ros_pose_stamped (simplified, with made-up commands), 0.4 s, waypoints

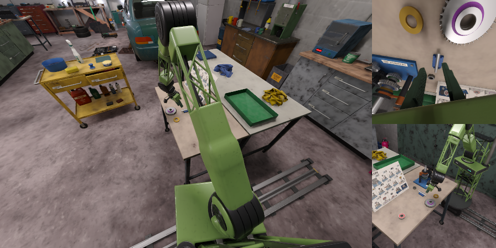R 825 146 83, 0 -40 -91, 81 53 -24, 36. Base. Camera 17 186 793, 65 -7 -76, -11 -99 0
pose: {position: {x: 0.8251, y: 0.1463, z: 0.0830}, orientation: {x: 0.447, y: 0.871, z: -0.184, w: 0.093}}
gripper: {position: 0.0360}
base: {forward: 0.0000, left: 0.0000, turn_left: 0.000}

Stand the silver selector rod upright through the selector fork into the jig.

pose: {position: {x: 0.8291, y: 0.1507, z: 0.0458}, orientation: {x: 0.591, y: 0.777, z: -0.130, w: 0.173}}
base: {forward: 0.0000, left: -0.0001, turn_left: 0.000}
